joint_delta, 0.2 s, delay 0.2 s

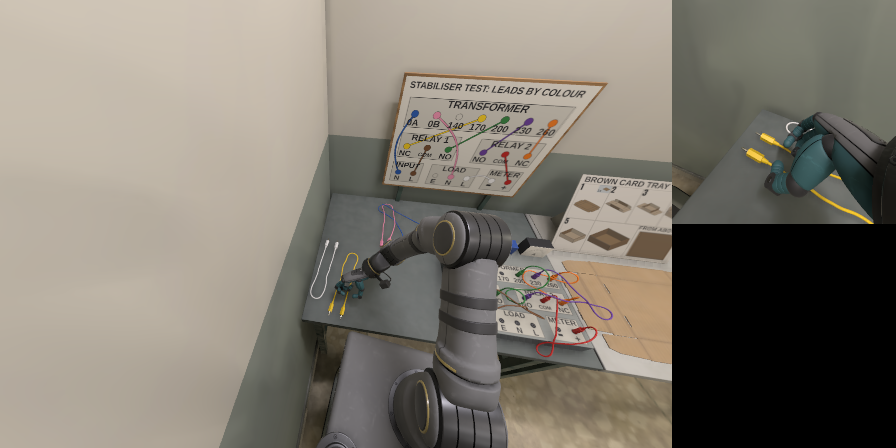R joints -6 46 12 112 48 50 -105, 302 214 47, -49 0 -87, 0 100 0, 13, tips 14 21 90, 14 57 91, 5 37 62. Torso joints 598. Base. Camera 14 179 765, 62 17 -77, 26 -97 0

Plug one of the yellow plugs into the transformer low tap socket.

R514539530548548421437501t500500500i500500500m500500500
